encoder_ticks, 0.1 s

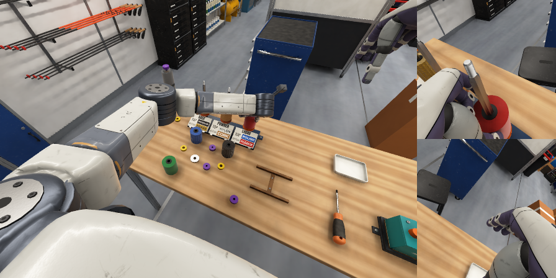R joints 99 32 -66 91 -113 98 -127, 611 -134 455, 0 0 -100, 100 0 0, 96, tips 15 -12 123, 21 106 124, 4 106 125, -13 107 122, -28 104 102. L joints 75 18 -91 75 33 -82 130, 707 95 126, 34 -21 -91, -53 -85 -1, 32, tips 15 -15 124, 15 -79 125, 6 -45 63, -10 -43 56, -22 -42 50. Torso joints 819. Base. Head 25 51. Camera 119 33 645, 57 27 -78, 43 -90 0
3179,2415,1293,3087,761,3163,599,96,15,-12,123,21,106,124,4,106,125,-13,107,122,-28,104,102,2897,2253,1017,2899,2427,1118,3532,32,15,-15,124,15,-79,125,6,-45,63,-10,-43,56,-22,-42,50,819,0,0,2048,2336,2627

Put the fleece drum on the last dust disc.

3179,2415,1294,3088,761,3163,599,96,15,-12,123,21,106,124,4,106,125,-13,107,122,-28,104,102,2898,2254,1018,2902,2428,1116,3532,16,15,-25,123,16,-69,124,6,-44,63,-10,-43,56,-21,-42,51,819,0,0,2048,2336,2627
